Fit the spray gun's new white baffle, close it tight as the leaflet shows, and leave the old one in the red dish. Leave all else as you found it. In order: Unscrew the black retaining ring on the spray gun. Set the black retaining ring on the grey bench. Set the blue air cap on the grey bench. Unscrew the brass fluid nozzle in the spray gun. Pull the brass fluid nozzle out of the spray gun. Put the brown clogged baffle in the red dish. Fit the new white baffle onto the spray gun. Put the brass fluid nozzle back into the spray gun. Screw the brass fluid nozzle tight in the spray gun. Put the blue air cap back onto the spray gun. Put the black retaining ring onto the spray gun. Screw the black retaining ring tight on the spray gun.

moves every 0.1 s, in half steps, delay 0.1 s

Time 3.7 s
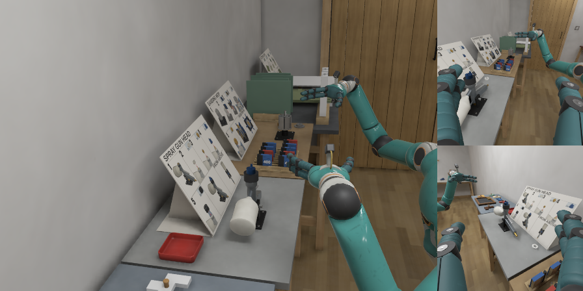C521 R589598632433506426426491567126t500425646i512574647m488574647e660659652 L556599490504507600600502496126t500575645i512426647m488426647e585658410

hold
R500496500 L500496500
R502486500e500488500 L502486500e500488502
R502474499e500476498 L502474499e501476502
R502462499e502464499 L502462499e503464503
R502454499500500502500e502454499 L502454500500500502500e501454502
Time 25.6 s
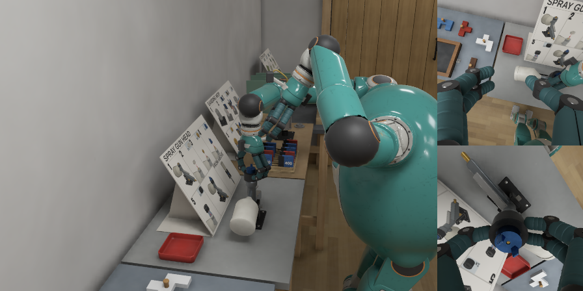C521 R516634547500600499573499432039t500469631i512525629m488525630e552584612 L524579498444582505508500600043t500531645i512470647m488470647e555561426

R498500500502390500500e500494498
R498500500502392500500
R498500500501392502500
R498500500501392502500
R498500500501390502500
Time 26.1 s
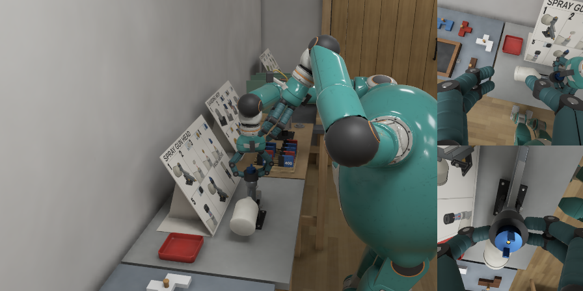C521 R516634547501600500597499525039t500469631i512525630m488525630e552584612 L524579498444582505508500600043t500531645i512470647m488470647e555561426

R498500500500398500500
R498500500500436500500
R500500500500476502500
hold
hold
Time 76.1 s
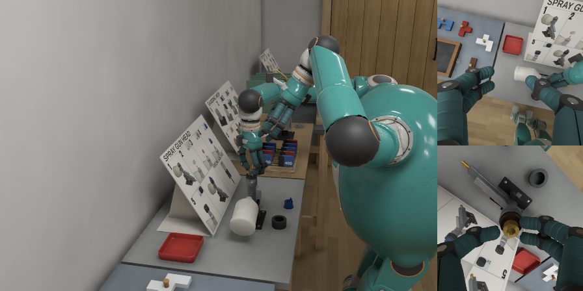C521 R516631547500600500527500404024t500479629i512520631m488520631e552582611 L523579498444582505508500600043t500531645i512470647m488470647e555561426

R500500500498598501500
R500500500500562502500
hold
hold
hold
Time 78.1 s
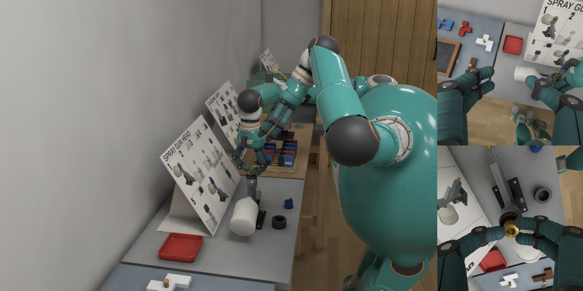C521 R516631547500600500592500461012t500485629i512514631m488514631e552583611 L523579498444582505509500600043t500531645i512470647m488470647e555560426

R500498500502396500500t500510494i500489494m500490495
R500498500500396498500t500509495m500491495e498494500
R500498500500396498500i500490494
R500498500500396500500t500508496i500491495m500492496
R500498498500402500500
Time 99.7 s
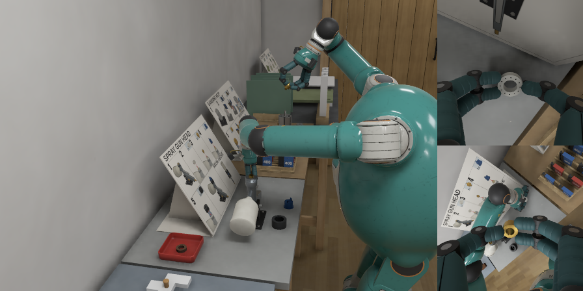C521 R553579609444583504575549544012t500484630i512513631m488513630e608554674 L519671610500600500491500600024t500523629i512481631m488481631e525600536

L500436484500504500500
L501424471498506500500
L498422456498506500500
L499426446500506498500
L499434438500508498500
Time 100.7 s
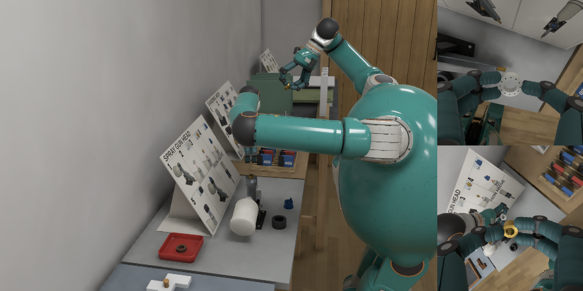C521 R553579609444583504575549544012t500484630i512513631m488513630e609554674 L518637581499600500502500600024t500523629i512481631m488481631e512581506

L498464415499508498500
L497468413498508500500
L497474413498506500500
L497480411500506500500
L498488417500506500500
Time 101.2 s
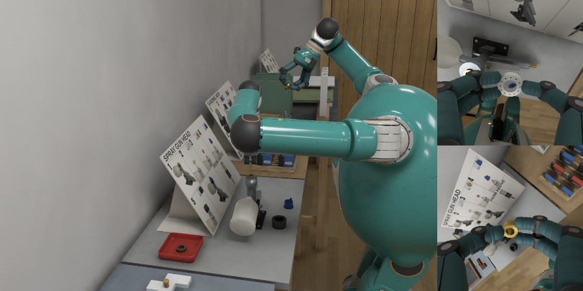C521 R553579609444583504575549544012t500484630i512513631m488513630e609554674 L517629558500600501508500600024t500523629i512481631m488481631e512577483

L499498430498504500500
L499512452
L498522475
L499526489
L499522498
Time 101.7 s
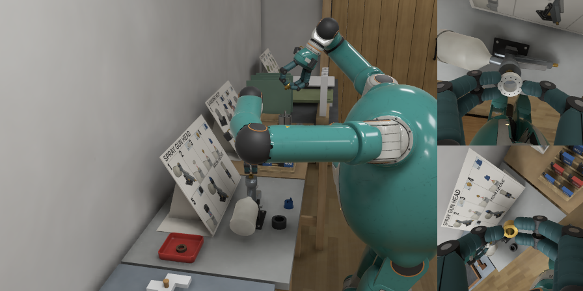C521 R553579609444583504575549544012t500484630i512513631m488513630e609554674 L517632546500600500510500599024t500523629i512481631m488481631e514578472

L500514500
hold
hold
Rm500496498
hold
L500504502t500498500i500503498m500503498
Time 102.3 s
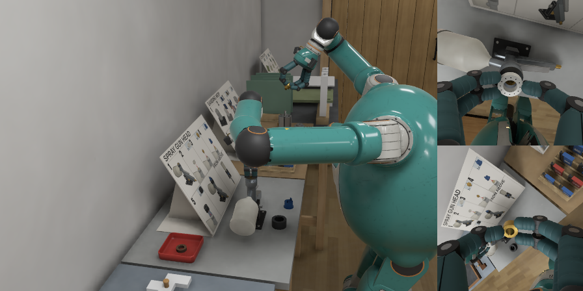C521 R553579609444583504575549544012t500484630i512513631m488513630e609554674 L517634546500600500510500599024t500523629i512481631m488481631e514579472

L500508502
L500510502
L498508500
L498506500
L500506500
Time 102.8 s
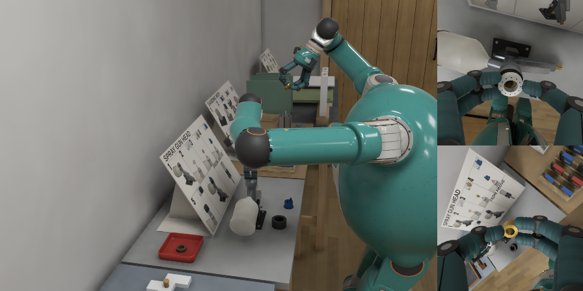C521 R553579609444583504575549544012t500484630i512513631m488513631e609554674 L517636547500600500510500599025t500524630i512481630m488482630e514580472

L500506500
L500506500
L500504500
L502504500
L500506500
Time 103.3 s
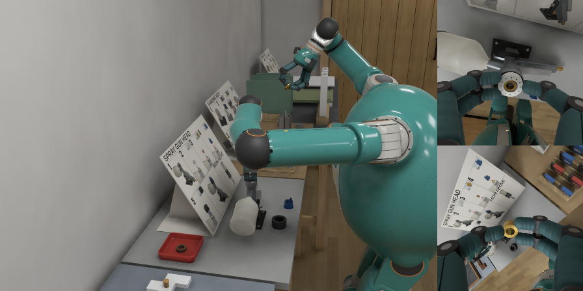C521 R553579609444583504575549544012t500484630i512513631m488513631e609554674 L517637547500600500510500599025t500524630i512481630m488482630e514581472

L500508500
L500500500
hold
hold
hold
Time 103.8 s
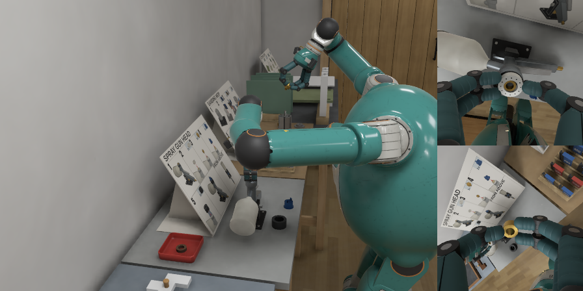C521 R553579609444583504575549544012t500484630i512513631m488513631e608554674 L517637547500600500510500599025t500524629i512481630m488481630e514581472

hold
hold
Li500502500m500502500
Lt500499500i500501500m500501500
Lt500501500i500499500m500499500
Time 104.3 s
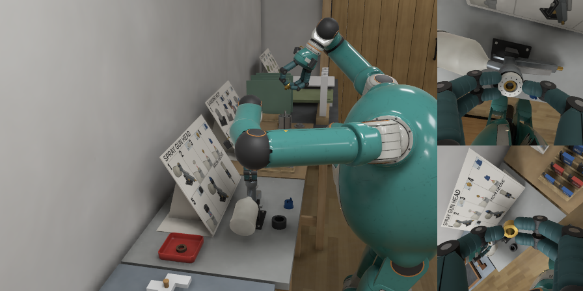C521 R553579609444583504575549544012t500484630i512513631m488513631e609554674 L517637547500600500510500599025t500524629i512481630m488481630e514581472

L500498498t500503500i500497500m500497500
L500484498t500504500i500496500m500496500
R499502498 L500466500t500505500i500494500m500494500
R491508485500500498500 L500442498501500504500t500505500i500493500m500493500
R481518469501498496500 L502424492501500511500t500503500i500494500m500494500
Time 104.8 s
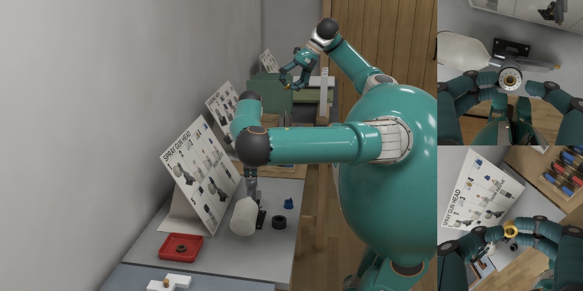C521 R552580608445583504576548544012t500484630i512513631m488513631e607554673 L517630546499600500510500599037t500529629i512475630m488475630e515578472

R469524449502496492500 L500410482501498519500
R461526433501496486500 L501404471501498523500
R455526425502494484500 L500406457500498525500
R453526422502494482500 L499414444501496523500
R453524422502492482500 L498424432501496523500
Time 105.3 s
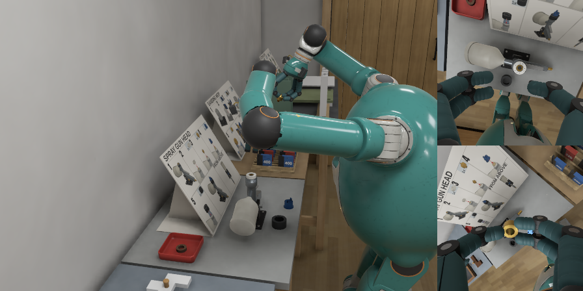C521 R542586591456590503579538548012t500484630i512513631m488513631e584554660 L516605537478598501508501600042t500531629i512471630m488472630e520564464

R453524422502492482500e430498425 L499432421500498525500
R453524422502492482500t500507497i500493496m500495498 L499442413500498525500
R455526425502492482500t500507496m500494497 L498448409502496525500
R455532425500494484500t500508496i500492495 L494454406502496525500
R456534427500494484500i500491495 L494458406501498523500
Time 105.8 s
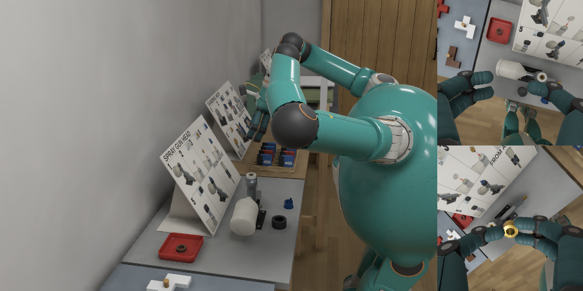C521 R530594570472596502581522554011t500484630i512513631m488514631e566555639 L514589514456590502505500600042t500531629i512471630m488471630e537559441

R458538430500492484500m500493497 L497458413501498521500
R459544432500492484500 L498460425501498519500
R460554437500492482500 L499466444501498513500
R463564443500492482500 L498472465500498506500
R470574453498492483500e479540445 L496484483
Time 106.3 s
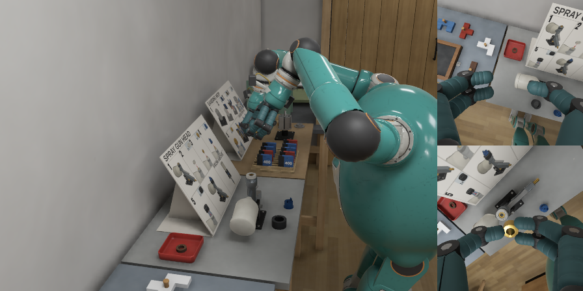C521 R519607553490599501580508560011t500484630i512513631m488513631e556564618 L513580497444583502504500600042t500531629i512471630m488471630e557558426

R478578466498492485500e482542456
R485574478499494487500t500507497i500492496m500494497e486542472 L500500500
R493568488500496492500t500506497i500493496m500495497
R497550495t500505498i500494497m500496498
R500532498498498500500
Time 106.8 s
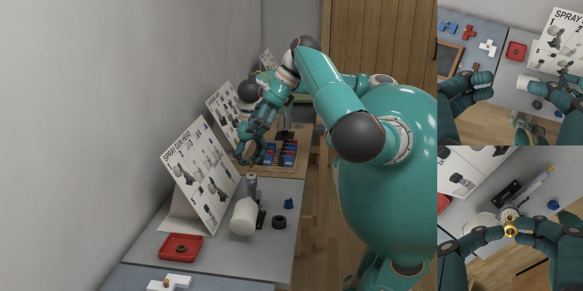C521 R516626547500600500577500564011t500484630i512513631m488513631e553574611 L513579496444583502503500600042t500531629i512471630m488471630e558558426

R500518500t500504498
R500506500500500500500
hold
hold
R500502502
R500506502
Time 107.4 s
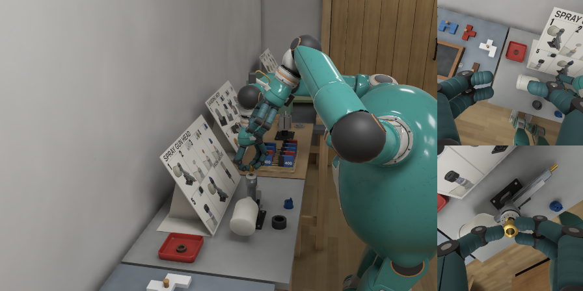C521 R516628547500600500577500564012t500484630i512513631m488513631e552575611 L513579496444583502503500600042t500531629i512471630m488471630e558558426

R500510502
R500508500
R500506500
R500504500
R500504500
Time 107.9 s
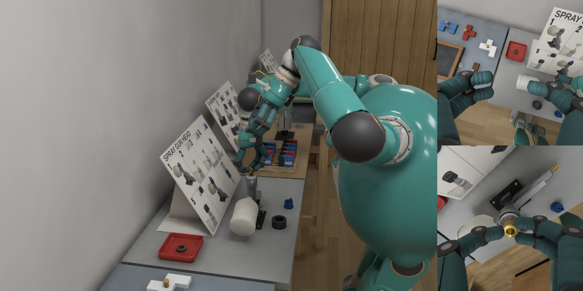C521 R516630547500600500577500564012t500484630i512513631m488513631e552577612 L513579496444583502503500600042t500531629i512471630m488471630e558558426

R500504500
R500506500
R500500500t500505497i500494496m500496497
Rt500506497i500493496m500495497
hold
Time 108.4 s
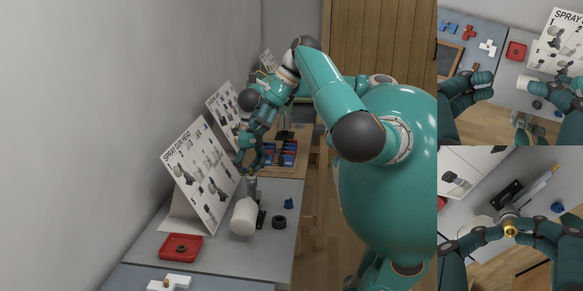C521 R516630547500600500577500564012t500484629i512513631m488513631e552577612 L513579496444583502503500600042t500531629i512471630m488471630e558558426

hold
hold
hold
R500500500500504500500
R500500500500522500500t500507497m500494497
R500502500500546500500
